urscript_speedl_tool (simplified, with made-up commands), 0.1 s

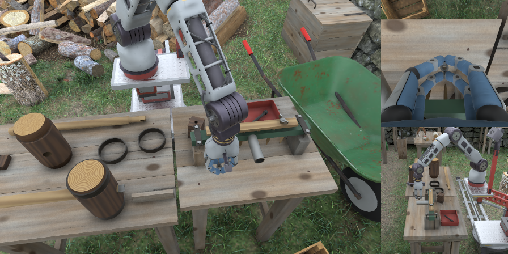R 72 659 374, 0 100 0, -99 0 -13, 0, tips 18 -7 146, 18 8 146, -18 7 146, -18 -8 146. Base. Camera 739, -2 78 63, 100 3 0

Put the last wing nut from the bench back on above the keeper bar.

speedl(in_tool([-0.006, 0.001, -0.235, 0.00, 0.00, 0.00]), a=5)
rq_move(255)
set_thumb([0.000, 0.000, 0.000])
set_index([0.000, 0.000, 0.000])
set_middle([0.000, 0.000, 0.000])
set_ring([0.000, 0.000, 0.000])
set_base([0.000, 0.000, 0.00])
